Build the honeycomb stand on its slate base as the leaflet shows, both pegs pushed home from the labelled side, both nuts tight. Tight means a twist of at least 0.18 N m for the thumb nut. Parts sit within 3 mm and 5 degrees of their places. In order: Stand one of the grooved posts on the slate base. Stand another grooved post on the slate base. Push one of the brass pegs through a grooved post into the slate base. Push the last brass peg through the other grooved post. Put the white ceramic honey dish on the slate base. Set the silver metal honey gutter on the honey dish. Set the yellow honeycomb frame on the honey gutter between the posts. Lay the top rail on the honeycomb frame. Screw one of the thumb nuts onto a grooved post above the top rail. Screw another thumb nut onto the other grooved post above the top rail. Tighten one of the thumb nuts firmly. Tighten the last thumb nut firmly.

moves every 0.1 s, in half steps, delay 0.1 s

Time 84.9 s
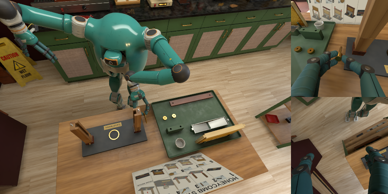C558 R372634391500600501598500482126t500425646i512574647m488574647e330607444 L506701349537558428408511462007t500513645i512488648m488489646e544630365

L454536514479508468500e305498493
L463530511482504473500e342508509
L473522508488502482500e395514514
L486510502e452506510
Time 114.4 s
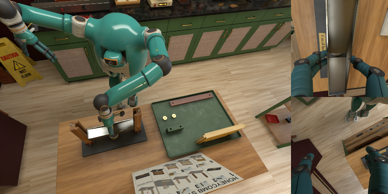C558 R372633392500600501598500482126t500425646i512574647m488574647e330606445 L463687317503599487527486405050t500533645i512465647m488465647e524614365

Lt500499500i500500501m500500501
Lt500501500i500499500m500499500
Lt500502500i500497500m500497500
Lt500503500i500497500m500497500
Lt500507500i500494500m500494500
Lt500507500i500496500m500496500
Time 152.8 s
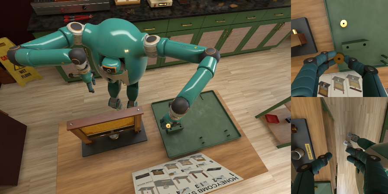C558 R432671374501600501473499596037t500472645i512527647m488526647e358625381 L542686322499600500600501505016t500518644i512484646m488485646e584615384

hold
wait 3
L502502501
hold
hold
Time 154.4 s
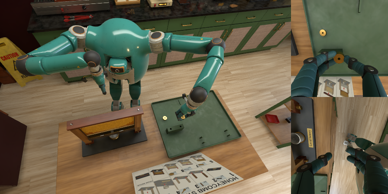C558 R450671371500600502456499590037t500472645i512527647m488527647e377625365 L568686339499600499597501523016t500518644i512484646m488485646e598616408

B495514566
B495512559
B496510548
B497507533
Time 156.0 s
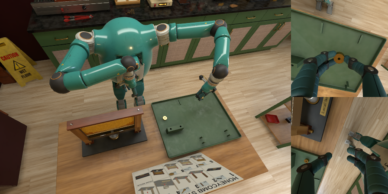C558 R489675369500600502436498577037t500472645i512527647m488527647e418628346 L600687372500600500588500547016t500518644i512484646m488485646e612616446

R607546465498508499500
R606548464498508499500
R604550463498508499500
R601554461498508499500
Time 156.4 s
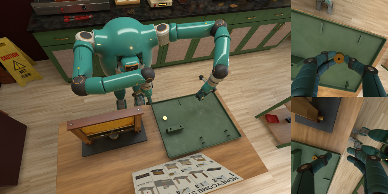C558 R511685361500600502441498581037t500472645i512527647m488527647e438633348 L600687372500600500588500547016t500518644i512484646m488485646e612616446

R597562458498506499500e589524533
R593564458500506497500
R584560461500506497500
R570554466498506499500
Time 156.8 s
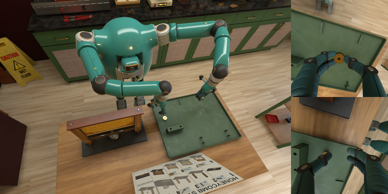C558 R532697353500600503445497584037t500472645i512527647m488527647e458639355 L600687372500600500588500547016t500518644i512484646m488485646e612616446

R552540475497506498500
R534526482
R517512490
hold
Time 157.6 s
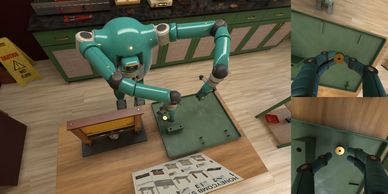C558 R545707347501600502448499586037t500472645i512527647m488527647e472644365 L600687372500600499588500547016t500518644i512484646m488485646e612616446

R500522497
R498526499
R498522499
R500514500
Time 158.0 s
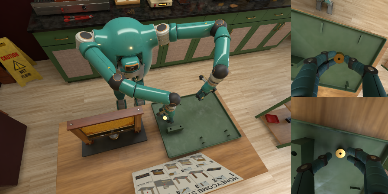C558 R545711346501600502448499586037t500472645i512527647m488527647e472646365 L600687372500600499588500547016t500518644i512484646m488485646e612616446

R500508500
hold
hold
hold
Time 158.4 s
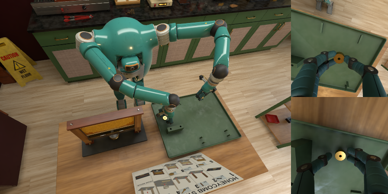C558 R545713346501600502448499586037t500472645i512527647m488527647e472647365 L600687372500600499588500547016t500518644i512484646m488485646e612616446

hold
Rt500503501i500495500m500496500
Rt500504501i500494500m500495500
Rt500505500i500494500m500495500
Rt500506500i500494500m500495500
Rt500506500i500494500m500495500
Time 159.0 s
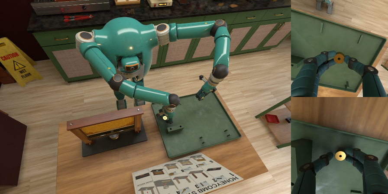C558 R545713346501600502448499586027t500477646i512521647m488522647e472647365 L600687372500600499588500547016t500518644i512484646m488485646e612616446

Rt500505500i500494500m500495500
Ri500494500m500495500
Rt500507497i500495498m500495498
Rt500519492i500486494m500487495
Rt500530484i500478489m500479490
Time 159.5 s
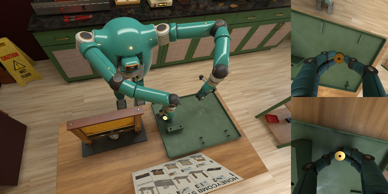C558 R545713346501600502448499586020t500480646i512517648m488518647e472647365 L600687372500600499588500547016t500518644i512484646m488485646e612616446

Rt500532482i500475488m500476489
Rt500531483m500476489
Ri500475488
hold
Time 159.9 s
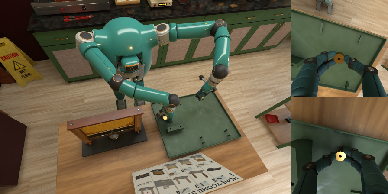C558 R545713346501600502448499586016t500483645i512516647m488517646e472647365 L600687372500600499588500547016t500518644i512484646m488485646e612616446

Lt500472486
R500498500 L500498500
R500490500 L496490499
R500478500 L488478496
R493460503499502502500 L480460493500498500500
R482444505 L474444489500496500500
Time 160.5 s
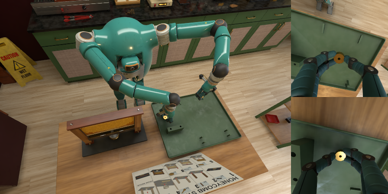C558 R545710346501600502448499586016t500483645i512516647m488517646e472646365 L598683372500600500588500547016t500518644i512484646m488485646e611615446

R464430509500502500500e451458461 L468432487500496500500
R444422514501504498500e431454452 L463424486500496500500
R424416518500504500500e415454450 L460420484500496500500
R412412521502506501500e410456454 L460420484500496500500
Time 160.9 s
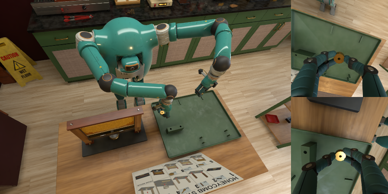C558 R535695349501600501450500587016t500483645i512516647m488517646e463638357 L592668369500600499587500550016t500518644i512484646m488485646e610612443

R407414525502506501500e410458461 L460424487502496501500
R405412524502506501500e412456472 L460424484500496500500
R404412518502506501500 L453430480500496500500
R403416513502506501500 L447442475500496500500
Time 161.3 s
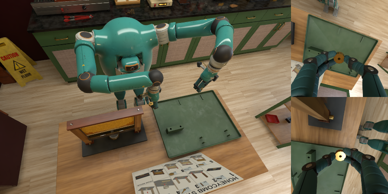C558 R515676353501600500454500589016t500483645i512516647m488517646e443629349 L583652366500600499585500553016t500518644i512484646m488485646e607607438

R402422497502506501500e411452494 L440456468500496500500
R402424483502506501500e406438502 L433466463500496500500
R399428471502506501500e405448510 L428472460500496500500
R397432462502504501500e405452517 L427476458500496500500
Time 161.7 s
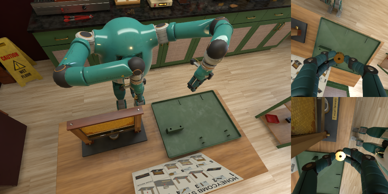C558 R494659352501600501458500591016t500483645i512516647m488517646e423618348 L569643359500600499583500555016t500518644i512484646m488485646e601602427

R396432457502504501500e407450525 L425476457500496500500
R397436455502506501500e412452531 L425480457500496500500e447472451
R399440449500506500500e420460534 L425476457499496502500e441462456
R401448443500506500500e430472534 L424474459499496502500e438466456
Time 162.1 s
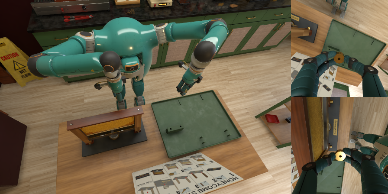C558 R472645343501600501462499592016t500483645i512516647m488517646e403608353 L553638349500600500582500558016t500518644i512484646m488485646e591597415

R403466432502506501500e442480530 L424482459500496500500e433470456
R406474422499506502500e453488526 L425482457498496499500e431472459
R408484416499506502500e465502515 L425490460500496500500e434486459
R407488413499506502500e474508509 L423496461499496502500
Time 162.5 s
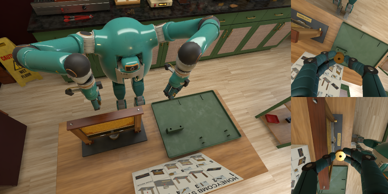C558 R452638328501600501466499594016t500483645i512516647m488517646e389604359 L537634341500600500580500560016t500518644i512484646m488485646e577590405

R415492419e485508504 L420504464499496502500
R426494428499504502500e494506501 L419508465500496500500
R446496448499504502500 L419508465498496499500
R465498466 L421512467498496499500
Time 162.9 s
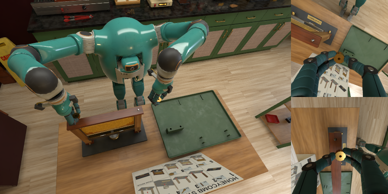C558 R434636311501600502469499595016t500483645i512516647m488517646e386605360 L520635333500600500578500563016t500518644i512484646m488485646e562590396

R485500482 L429512470499496502500
L439508472
Rt500529485m500475489 L453506480
L469504488498498499500
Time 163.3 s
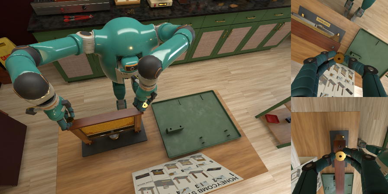C558 R431636308501600501469499595016t500483645i512516647m488517646e386606360 L505637327500600500577500564016t500518644i512484646m488485646e547593389

L486502495
L497500498
hold
hold
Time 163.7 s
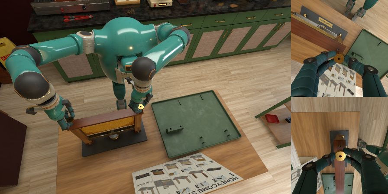C558 R431636308501600501469499595016t500483645i512516647m488517646e386606360 L502638325500600499576500565016t500518644i512484646m488485646e542594388

hold
Li500525488m500525487
L500498500
L498498499
hold
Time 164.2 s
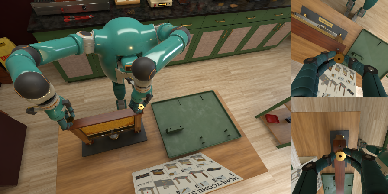C558 R432636308501600501469499595016t500483645i512516647m488517646e386606360 L502638325500600499576500565016t500518644i512484646m488485646e542594388

R498500499
hold
hold
R498502499500492500500 L496502502500502500500
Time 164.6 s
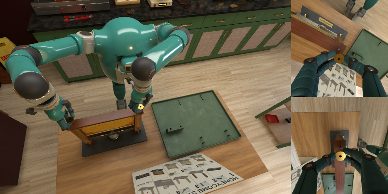C558 R431636308501600501469499595016t500483645i512516647m488517646e386606360 L502638325500600499576500565016t500518644i512484646m488485646e541594388

R495506497500482500500 L492506504502504501500
R492512497500472497500 L489512505502504501500
R491514496500466497500 L489514505500504500500
R492516497500474500500 L492514504
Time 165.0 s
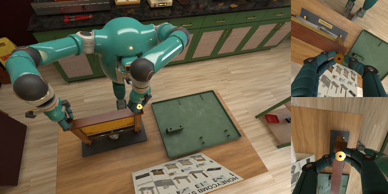C558 R430638307502600501455500589016t500483645i512516647m488517646e385607360 L500639326500600500577500563016t500518644i512484646m488485646e541594388

R497514498500488500500 L498514503
R500516500500496500500 L502514501
R500514500 L501514498
R500512500 L498510499
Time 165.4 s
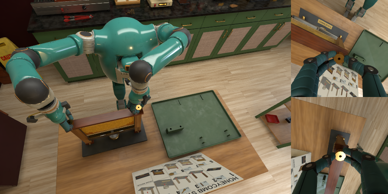C558 R430641307502600501447500585016t500483645i512516646m488517646e384609360 L500642327500600500578500563016t500518644i512484646m488485646e543595388

R500510500 L500508500
R498510499
hold
R498510499
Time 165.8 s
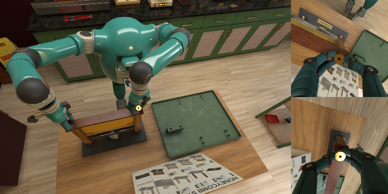C558 R430641307502600501447501585016t500483645i512516646m488517646e384609360 L500643327500600499578501563016t500518644i512484646m488485646e543595387

hold
R498508499
R498500499
R498492499
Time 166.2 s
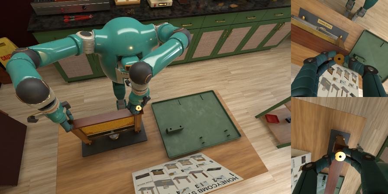C558 R430641307502600501447500585016t500483645i512516646m488517646e384609360 L500644327499600499578501563016t500518644i512484646m488485646e543595387

R500484500
R502480501
R505480503
R509482504
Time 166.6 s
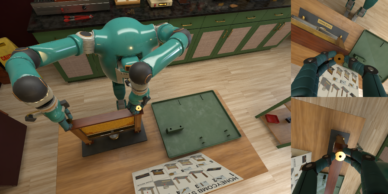C558 R430638307502600501447500585016t500483645i512516646m488517646e384608360 L500643327500600499578501563016t500519644i512484646m488485646e543595387

R511482505
R511484505
R508490506e506486502
R503496502e500492503 L500502500
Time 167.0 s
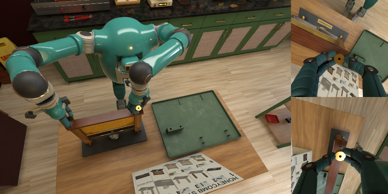C558 R432635308502600501447500585016t500483645i512516646m488517646e386606360 L500643327500600499578501563016t500519644i512484646m488485646e543595387

hold
hold
hold
hold
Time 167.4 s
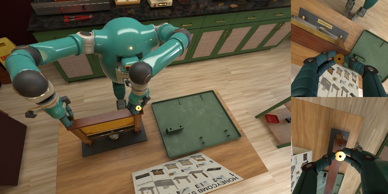C558 R432635308502600501447500585016t500483645i512516646m488517646e386605360 L499643327500600499578501563016t500519644i512484646m488485646e543595387

R497506498
R493512495
R490518493500498500500
R490520493
R493520495499498502500
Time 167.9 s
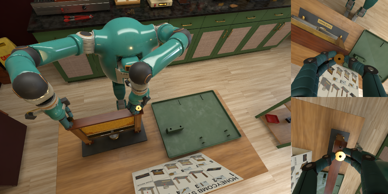C558 R431637307502600501446500584016t500483645i512516646m488517646e385607360 L499643327500600499578501563016t500519644i512484646m488485646e543595387

R497518498
R498516499
R500514500
R500512500
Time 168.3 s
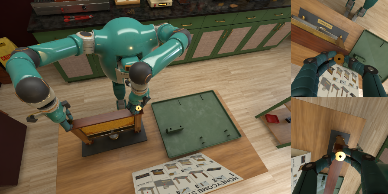C558 R429641307501600500446500584016t500483645i512516646m488517646e384608360 L499643327500600499578501563016t500519644i512484646m488485646e543595387

R500508500
hold
R503502500
hold
hold
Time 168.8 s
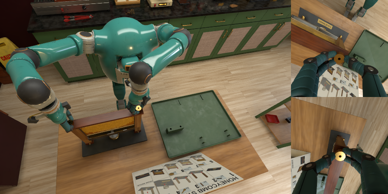C558 R429642307501600501446500584016t500483645i512516646m488517646e383609360 L499643327500600499578501563016t500519644i512484646m488485646e543595387

R502502501500546500500 L501502498500546500500
R500502500502592501500e499492504 L501502498500594500500
R500502500502612501500 L501502498501614498500
R500502500500614500500 L502502497500614497500
